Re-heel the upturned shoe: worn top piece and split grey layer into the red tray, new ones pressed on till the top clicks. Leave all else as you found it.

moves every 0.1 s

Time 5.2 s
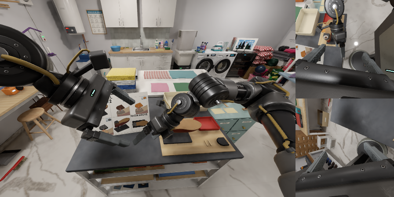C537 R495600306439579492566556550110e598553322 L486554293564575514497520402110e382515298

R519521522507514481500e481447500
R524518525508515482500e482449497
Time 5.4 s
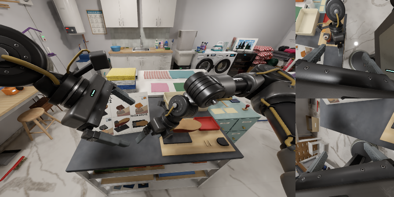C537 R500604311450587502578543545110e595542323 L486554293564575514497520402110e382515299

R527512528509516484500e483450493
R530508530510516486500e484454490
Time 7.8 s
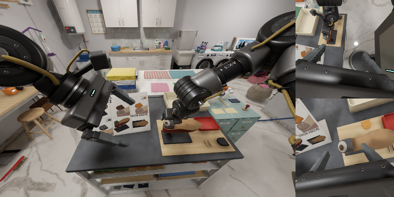C537 R532611345498587550600500504096e579511315 L486554293564575514497520402110e382515298

R500499499
hold
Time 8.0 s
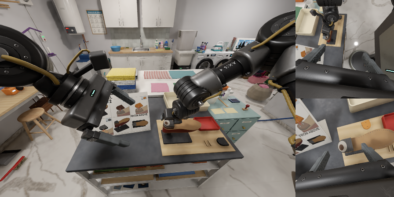C537 R532611345498587550600500504096e579511316 L486554293564575514497520402110e382515299

hold
R499511507500500500478
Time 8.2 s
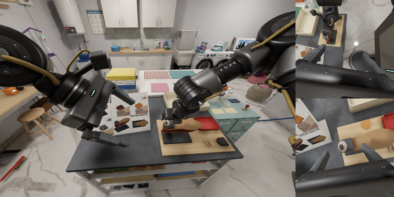C537 R532611345498586550600500504096e579511316 L486554293564575514497520402110e382515299

R498521513
R497526514501499499500e494521512
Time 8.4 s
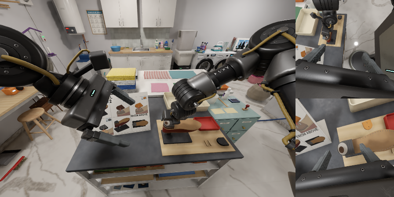C537 R531616348498587550600500504079e579515318 L486554293564575514497520402110e382515299

R498525511e494520511
R499522506e497518509
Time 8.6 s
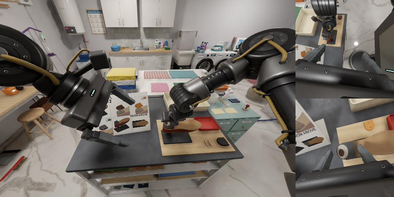C537 R531622350498586551600499505074e577520320 L486554293564575514497520402110e382515298

R500518502e499515507
R500514499e501514506
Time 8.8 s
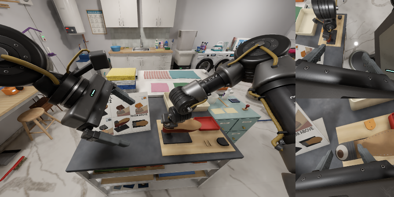C537 R531625350498586551600499505074e577523322 L486554293564575514497520402110e382515299

R500511499e503513505
R500506500e503509503
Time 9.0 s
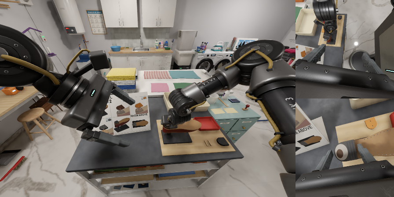C537 R531627350498586551600499505074e577526323 L486554293564575514497520402110e382515299

Re502503501
R500500500
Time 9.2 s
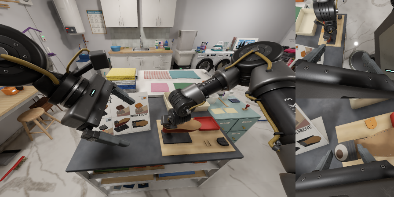C537 R531627350498586551600499505074e578527323 L486554293564575514497520402110e382515298

R500500499500500500460
R500500499500500500460
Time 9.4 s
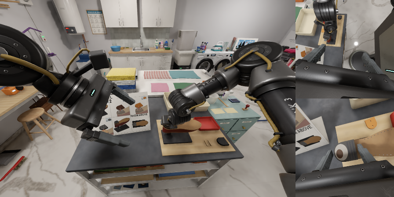C537 R531627350498586551600499505074e578527323 L486554293564575514497520402110e382515299

R500500500500500500460
R500500500500500500460
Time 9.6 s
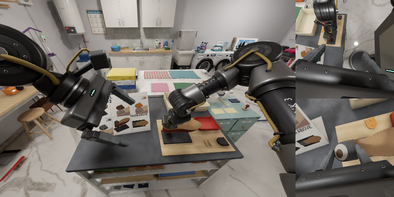C537 R531627350498586551600499505062e577527323 L486554293564575514497520402110e382515299

R500500500500500500490
R500500500500500500490
R500500500500500500490
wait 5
R500500500500500500511
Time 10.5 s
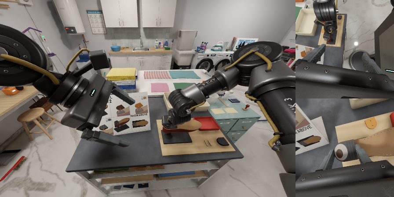C537 R531627350498586551600499505061e577527323 L486554293564575514497520402110e382515299

hold
hold
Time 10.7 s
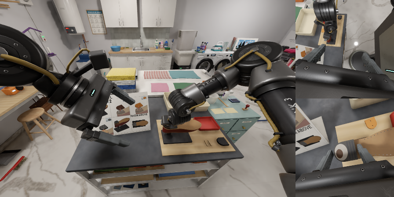C537 R531627350498586551600499505072e577527323 L486554293564575514497520402110e382515298

hold
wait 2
R500499500500499501500
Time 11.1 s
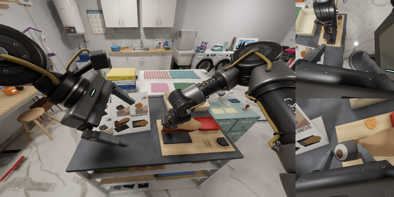C537 R531627350498586551600499505072e577527323 L486554293564575514497520402110e382515298

R500499500500499501503
R500499500
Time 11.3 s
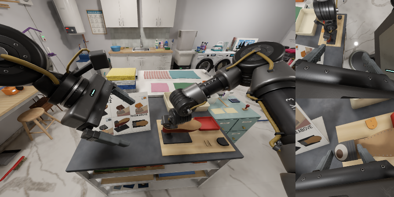C537 R531627350497586551600500506072e579527323 L486554293564575514497520402110e382515298

R499498500
R499498500499500500460
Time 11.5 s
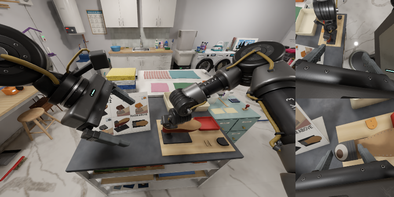C537 R531627350497586551600500506075e578527323 L486554293564575514497520402110e382515298

R500499500499500500460
R500500500500500500460
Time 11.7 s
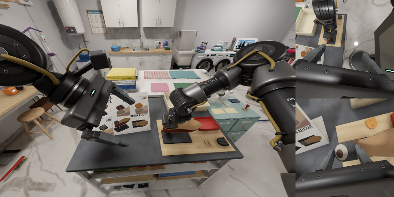C537 R531627350497587550600500505062e579527323 L486554293565575514497520402110e382515299

R499500500501500500460
R499500500500500500490
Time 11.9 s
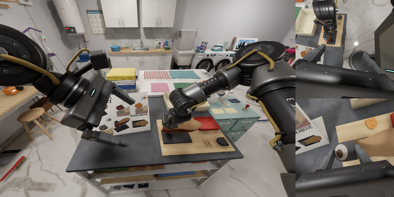C537 R531627350497586550600500505061e578527323 L486554293564575514497520402110e382515298

R499500500500500500490
R500500500500500501490
hold
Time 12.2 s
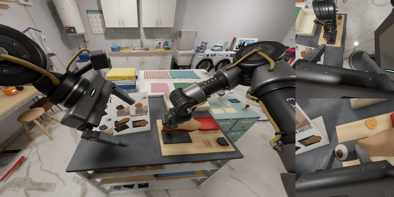C537 R531627350497586550600500505061e579527323 L486554293564575514497520402110e382515299

hold
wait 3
R499497500
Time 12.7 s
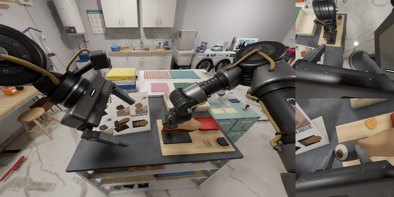C537 R531627350497586550600500505061e579527323 L486554293564575514497520402110e382515299

R499494500
R499487500
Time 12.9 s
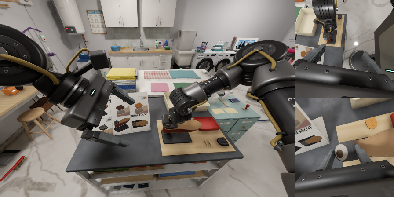C537 R531625350497587550600500505061e579526322 L486554293564575514497520402110e382515298

R500481499
R500482499
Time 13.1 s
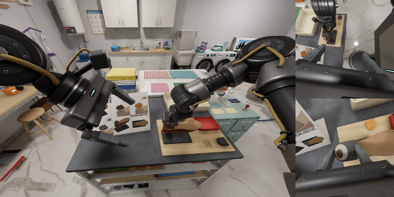C537 R531621350497586550600501505061e580523322 L486554293564575514497520402110e382515299

R500485500
R500491500
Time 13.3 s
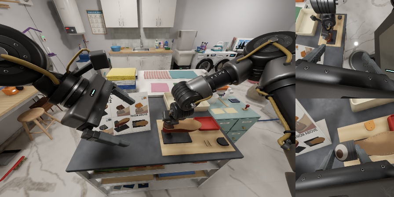C537 R531619350497586550600501505061e581521320 L486554293565575514497520402110e382515299

hold
hold
hold
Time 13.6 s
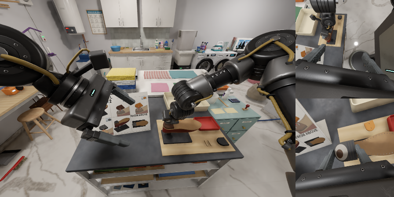C537 R531618350497586550600501505061e581520320 L486554293564575514497520402110e382515298

R512500503500500499500
R525500508e526500494
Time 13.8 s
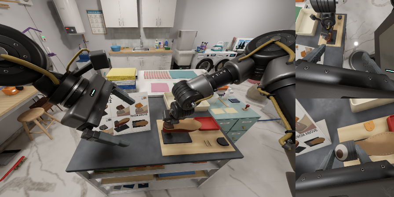C537 R533618351497586550600500505061e583520320 L486554293565575514497520402110e383515299

R539500512
R548500514501499500500e555514486
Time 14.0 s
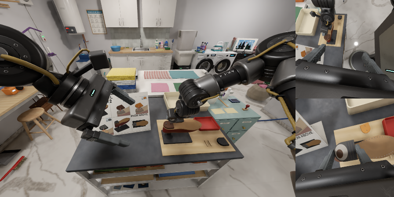C537 R540618353498587550600500505061e591521317 L486554293565575514497520402110e383515298

R552500515e562520481
R554499517e558520477
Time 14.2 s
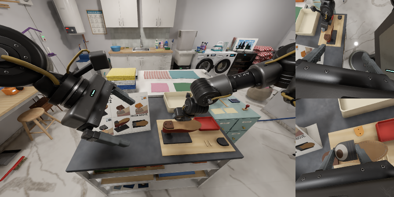C537 R551619356497586551600500506061e604525313 L486554293565575514497520402110e382515298

R553499517
R553499516
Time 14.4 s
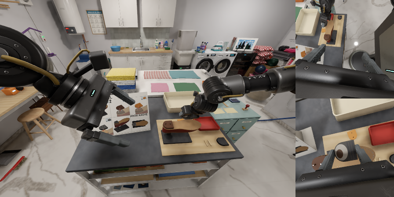C537 R562618360497586551600500506061e615529308 L486554293564575514497520402110e382515298

R552499515e543521472
R553499516e538521472
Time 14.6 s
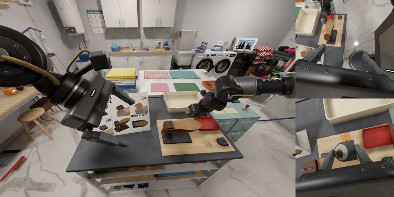C537 R573618363497586551600500506061e625533301 L486554293565575514497520402110e382515299

R552502516
R550506516
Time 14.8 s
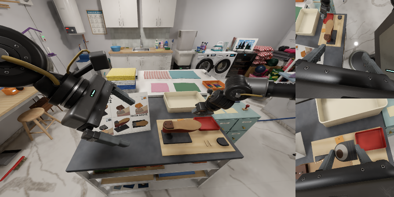C537 R584619366497586550600500506061e631537296 L486554293564575514497520402110e382515299

R545516514
R540527512
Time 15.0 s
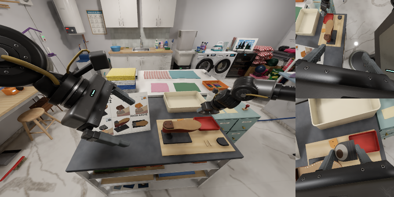C537 R594621370497586550600500506061e636541292 L486554293564575514497520402110e382515299

R534536511
R531542510e507530497
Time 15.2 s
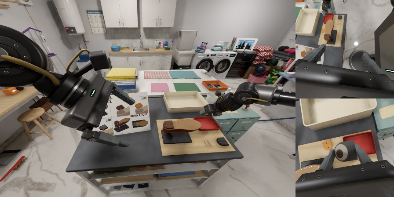C537 R602629372497586550600500506061e638545291 L486554293565575514497520402110e382515299

R529544509e504529500
R529544508
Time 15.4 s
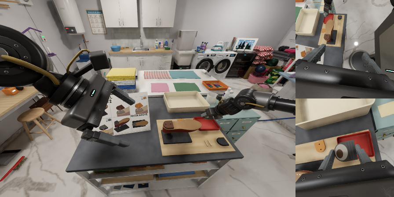C537 R608638374497586550600500506061e639552290 L486554293564575514497520402110e382515298

R524536507501501500500
R517527505
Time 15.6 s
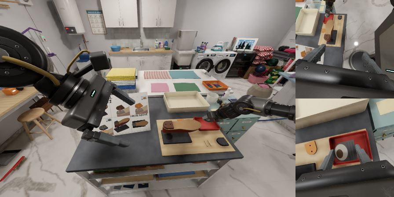C537 R614647375497586550600500506061e639556290 L486554293564575514497520402110e382515299

R508514503
hold
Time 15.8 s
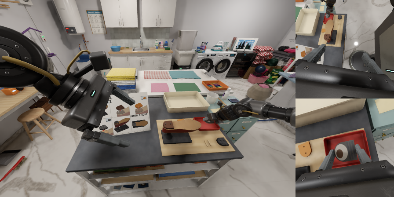C537 R616650376497586551600500506061e638558291 L486554293564575514497520402110e382515299

hold
hold
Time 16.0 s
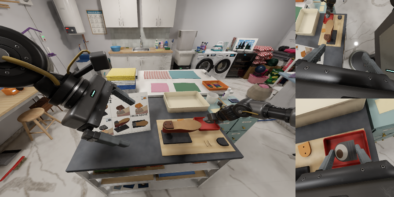C537 R616650376497586551600500506061e639558291 L486554293564575514497520402110e382515299

hold
hold
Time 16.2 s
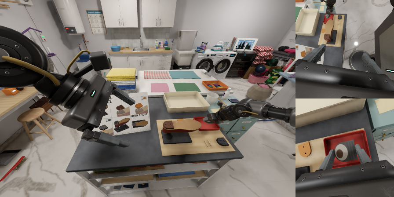C537 R616650376498586551600500505061e638558291 L486554293564575514497520402110e382515299

R500510502
R500520503499500500500
